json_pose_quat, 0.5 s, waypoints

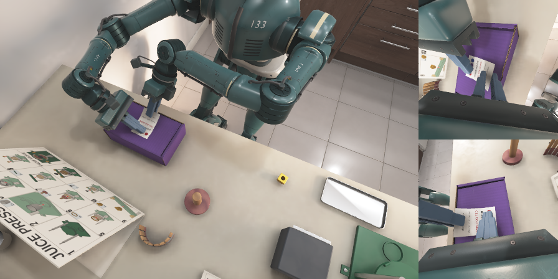R 532 -89 945, -15 65 -74, 98 22 0, 0. L 467 -98 954, 52 -12 -85, -86 -12 -50, 12. Base. Camera 714 274 1604, -37 -23 -90, -56 83 2
{"right": {"position": [0.532, -0.089, 0.945], "rotation": [0.281, -0.584, -0.729, -0.222], "gripper": 0.000}, "left": {"position": [0.467, -0.098, 0.954], "rotation": [0.137, -0.710, 0.649, -0.239], "gripper": 0.012}, "base": [0.000, 0.000, 0.000]}

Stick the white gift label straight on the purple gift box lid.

{"right": {"position": [0.532, -0.090, 0.938], "rotation": [0.281, -0.585, -0.729, -0.218]}, "left": {"position": [0.452, -0.100, 0.955], "rotation": [0.137, -0.710, 0.649, -0.238]}}
